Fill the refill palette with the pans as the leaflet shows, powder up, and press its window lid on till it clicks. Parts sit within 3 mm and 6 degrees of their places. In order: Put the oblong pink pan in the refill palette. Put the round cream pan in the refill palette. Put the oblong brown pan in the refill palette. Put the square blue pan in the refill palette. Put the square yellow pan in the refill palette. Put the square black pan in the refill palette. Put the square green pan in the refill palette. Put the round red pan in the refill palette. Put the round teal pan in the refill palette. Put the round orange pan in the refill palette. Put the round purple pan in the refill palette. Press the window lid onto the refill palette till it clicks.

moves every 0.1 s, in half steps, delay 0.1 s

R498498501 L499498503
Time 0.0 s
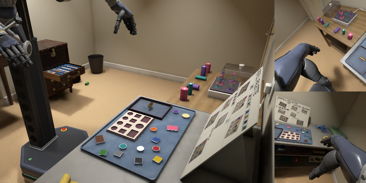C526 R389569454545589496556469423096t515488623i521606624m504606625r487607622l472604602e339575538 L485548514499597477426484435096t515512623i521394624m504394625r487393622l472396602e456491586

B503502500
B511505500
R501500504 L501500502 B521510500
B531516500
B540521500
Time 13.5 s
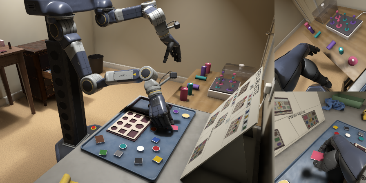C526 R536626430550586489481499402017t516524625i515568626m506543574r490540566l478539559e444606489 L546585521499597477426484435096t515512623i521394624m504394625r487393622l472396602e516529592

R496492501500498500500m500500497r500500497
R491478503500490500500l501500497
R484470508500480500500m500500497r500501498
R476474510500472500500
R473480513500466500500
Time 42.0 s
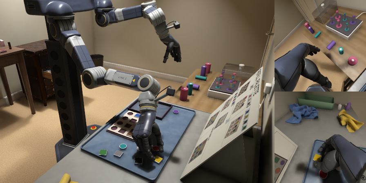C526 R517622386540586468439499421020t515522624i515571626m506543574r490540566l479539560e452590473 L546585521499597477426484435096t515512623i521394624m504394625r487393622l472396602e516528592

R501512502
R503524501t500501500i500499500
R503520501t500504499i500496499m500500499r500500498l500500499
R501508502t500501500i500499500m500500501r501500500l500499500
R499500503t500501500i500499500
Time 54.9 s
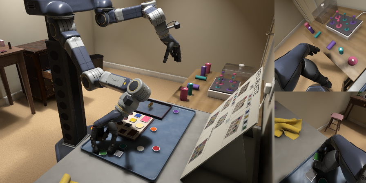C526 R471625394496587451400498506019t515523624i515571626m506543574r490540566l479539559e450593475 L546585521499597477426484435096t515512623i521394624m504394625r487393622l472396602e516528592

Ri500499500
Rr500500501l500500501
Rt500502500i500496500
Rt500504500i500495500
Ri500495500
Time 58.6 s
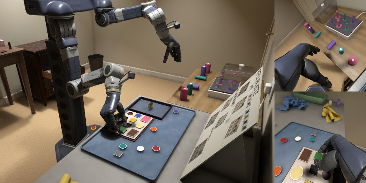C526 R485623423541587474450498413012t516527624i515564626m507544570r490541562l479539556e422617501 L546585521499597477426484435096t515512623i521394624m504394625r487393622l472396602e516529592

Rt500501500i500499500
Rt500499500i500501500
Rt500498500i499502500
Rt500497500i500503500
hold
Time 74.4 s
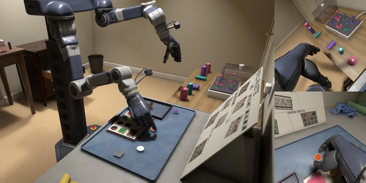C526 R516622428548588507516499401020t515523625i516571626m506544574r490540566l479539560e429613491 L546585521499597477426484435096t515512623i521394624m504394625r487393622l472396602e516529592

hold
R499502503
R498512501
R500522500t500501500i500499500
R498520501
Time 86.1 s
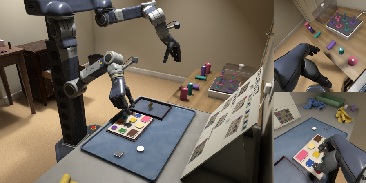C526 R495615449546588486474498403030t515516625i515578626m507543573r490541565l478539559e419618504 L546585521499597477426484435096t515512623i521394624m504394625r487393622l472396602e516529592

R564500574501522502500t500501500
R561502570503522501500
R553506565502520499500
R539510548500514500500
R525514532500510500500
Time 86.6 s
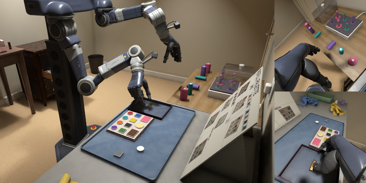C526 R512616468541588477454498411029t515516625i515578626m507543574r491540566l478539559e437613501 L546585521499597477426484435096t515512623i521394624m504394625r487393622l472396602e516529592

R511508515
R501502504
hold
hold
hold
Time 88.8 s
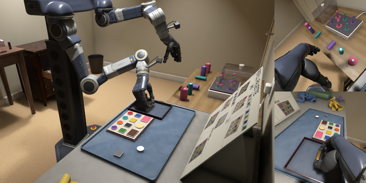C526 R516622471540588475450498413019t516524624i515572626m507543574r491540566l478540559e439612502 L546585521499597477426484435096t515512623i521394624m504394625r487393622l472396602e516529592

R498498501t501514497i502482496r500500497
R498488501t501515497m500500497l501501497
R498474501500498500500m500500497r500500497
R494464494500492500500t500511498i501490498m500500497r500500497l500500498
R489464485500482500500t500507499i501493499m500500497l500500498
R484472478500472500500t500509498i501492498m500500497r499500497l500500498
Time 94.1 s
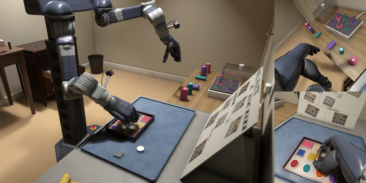C526 R494621435526589538587496450019t518523624i517568625m507545563r490542556l478542551e420612484 L546585521499597477426484435096t515512623i521394624m504394625r487393622l472396602e516529592

R499508504
R499502504
R499496503
R497492503
R497490503
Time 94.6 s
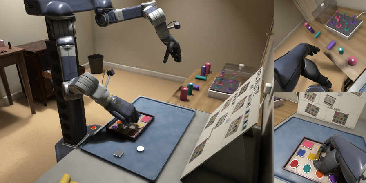C526 R494621435525589539587498450019t517524624i516569625m507545563r490542556l478542551e421612484 L546585520499597477426484435096t515512623i521394624m504394625r487393622l472396602e516529592

R497490503
R499492503
hold
hold
hold
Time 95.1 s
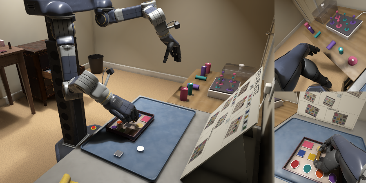C526 R494620435525589539587497450018t516524624i515569625m507545563r490542556l478542551e421612484 L546585521499597477426484435096t515512623i521394624m504394625r487393622l472396602e516529592

R499500503
R499504503
R499512503
R499518503
R499518503
R499524503
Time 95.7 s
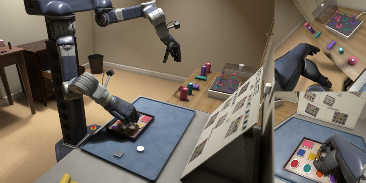C526 R494621435525589539587497450018t517524624i516569625m507545563r490542556l478542551e420612485 L546585521499597477426484435096t515512623i521394624m504394625r487393622l472396602e516529592

R499528504
R499530504
R499532504
R499528504
R499520504
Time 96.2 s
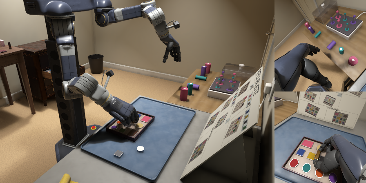C526 R494622435526589539587497451018t519524624i516570626m507545563r490542556l478542551e420612484 L545585521499597477426484435096t515512623i521394624m504394625r487393622l472396602e516529592

R499508504
R499500504
R497494505
R497490503
R497486503
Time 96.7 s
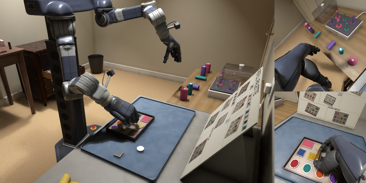C526 R494621435525589539587498450018t517524624i516570625m507545563r490542556l478542551e421612484 L546585520499597477426484435096t515512623i521394624m504394625r487393622l472396602e516529592

R499486503
hold
R499492503
hold
hold
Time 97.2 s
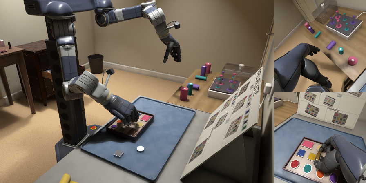C526 R494620435525589539587498450018t516524624i515570625m507545563r490542556l478542551e421612484 L546585520499597477426484435096t515512623i521394624m504394625r487393622l472396602e516529592

hold
R499498503t503515497r500501500
R499500503
R499502503
R499504503t502512498i501489498
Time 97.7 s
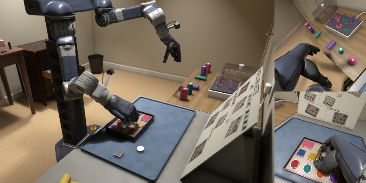C526 R494620435525589539587497450018t516524624i515570625m507545563r490543556l478542551e421612484 L546585520499597477426484435096t515512623i521394624m504394625r487393622l472396602e516529592

Rt500504499i500496499
Rt499499500i500501500
Rt499498500i500502500
Rt500497500i501503500
Rt500496500i501504500
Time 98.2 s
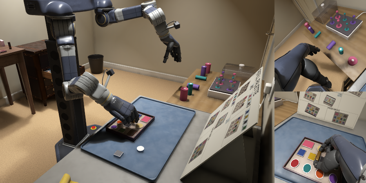C526 R494621435525589539587497450022t516522624i515572626m507545563r490543556l478542551e420612485 L546585521499597477426484435096t515512623i521394624m504394625r487393622l472396602e516529592

Rt499495500i500504500m500499505r500498503l501498502
Rt499497500m500499506r500499503l500499503
Rm499500507r500498507l501498505
Rm499500506l500499503
R499494503m500500505r500500503l501498503
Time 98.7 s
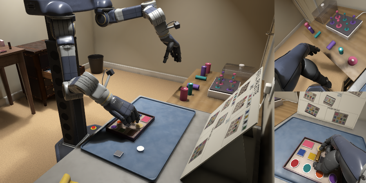C526 R494621435525589539587497450027t515518624i515576626m506544569r490541561l478540555e420612485 L546585521499597477426484435096t515512623i521394624m504394625r487393622l472396602e516529592

R494472502500502500500m500499504r500500502l501499503
R487446500500504500500t500496500i500504500r500500502
R474426498500510500500t500490500i500510500
R457418497500516500500r500500502l500500501e494490477
R441422494500522500500
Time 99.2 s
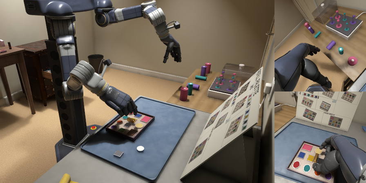C526 R490608435527589538584497445036t515512624i515583626m506543574r490540565l479539559e421611482 L546585521499597477426484435096t515512623i521394624m504394625r487393622l472396602e516529592

R430432494500526500500
R422440492503530501500
R420448493503530501500
R429460494503528501500
R439470495500524500500
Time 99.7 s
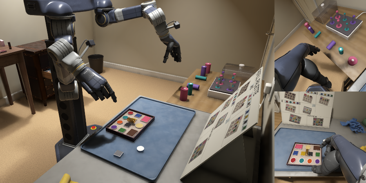C526 R470592432536588530566498425042t515508624i515586626m506543574r490540566l479539559e418610478 L546585521499597477426484435096t515512623i521394624m504394625r487393622l472396602e516529592

R456480495500516500500
R472488499501510502500
R485494501
hold
hold
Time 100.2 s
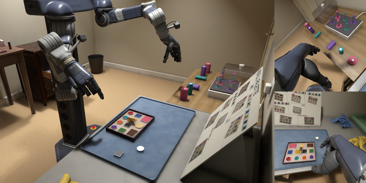C526 R462588431539588525557499418042t515508624i515586626m506543574r490540566l479539559e416609477 L546585521499597477426484435096t515512623i521394624m504394625r487393622l472396602e516529592

R499498503
hold
hold
hold
hold
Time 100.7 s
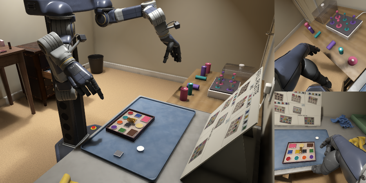C526 R462588431539589526557499418042t515508624i515586626m506543574r490540566l479539559e416609477 L546585521499597477426484435096t515512623i521394624m504394625r487393622l472396602e516529592

hold
hold
hold
hold
hold
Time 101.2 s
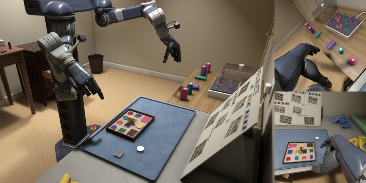C526 R462588431539589526557499418042t515508624i515586626m506543574r490540566l479539559e416609477 L546585521499597477426484435096t515512623i521394624m504394625r487393622l472396602e516529592

done
